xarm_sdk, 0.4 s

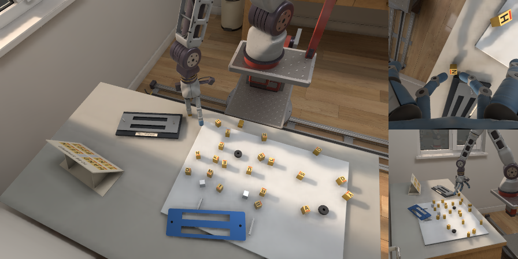R 645 -191 51, -1 0 -100, 86 51 -1, 126, tips 18 -98 131, 18 104 128, -18 20 146, -18 -20 146. Camera 1184 109 758, -50 -29 -82, -39 92 -8
arm.set_servo_cartesian([644.6, -191.0, 51.4, -179.6, -0.5, 120.9])
arm.set_gripper_position(850)
arm.move_thumb(18.4, -98.3, 130.6)
arm.move_index(18.4, 103.5, 128.0)
arm.move_middle(-18.4, 19.9, 146.4)
arm.move_ring(-18.4, -19.9, 146.4)

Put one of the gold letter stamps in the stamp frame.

arm.set_servo_cartesian([644.6, -190.8, 46.9, -179.6, -0.3, 120.9])
arm.move_index(18.4, 103.5, 128.6)
arm.move_middle(-18.4, 19.7, 146.3)
arm.move_ring(-18.4, -19.7, 146.3)
